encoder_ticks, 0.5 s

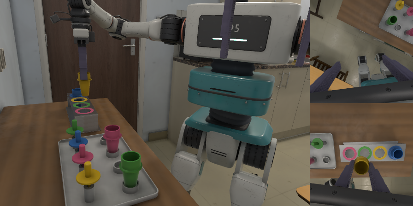R joints 98 103 -80 119 98 -106 60, 281 -482 192, 0 1 -100, -69 -73 -1, 43. L joints 128 33 -92 106 126 -98 75, 355 112 327, 0 0 -100, 0 -100 0, 128. Torso joints 343. Base. Camera 848 163 367, -82 -48 -32, -52 85 5
3168,3219,1134,3399,3158,839,2732,43,3499,2425,998,3259,3476,931,2905,128,343,0,0,2048

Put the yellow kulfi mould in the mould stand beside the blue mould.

3090,3313,1182,3299,3127,858,2532,39,3500,2425,992,3263,3475,936,2905,128,345,0,0,2048
